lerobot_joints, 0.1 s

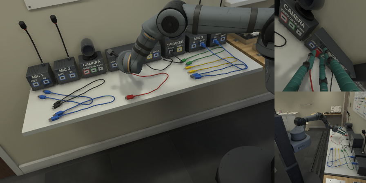R joints -53 51 81 65 87 -54 69, 775 -60 839, 58 -67 -46, 29 -35 89, 31. Torso joints 763. Base. Camera 268 745 1389, 38 -68 -63, -91 -40 -11
{"j1.pos": -52.5, "j2.pos": 50.6, "j3.pos": 81.2, "j4.pos": 65.5, "j5.pos": 87.1, "j6.pos": -54.3, "j7.pos": 69.0, "grip.pos": 25, "t1.pos": 762.7, "forward.pos": 0.0, "left.pos": 0.0, "turn_left.pos": 0.0}

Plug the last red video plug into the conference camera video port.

{"j1.pos": -63.8, "j2.pos": 66.3, "j3.pos": 74.3, "j4.pos": 78.6, "j5.pos": 68.5, "j6.pos": -51.8, "j7.pos": 79.3, "grip.pos": 25, "t1.pos": 762.6, "forward.pos": 0.0, "left.pos": 0.0, "turn_left.pos": 0.0}
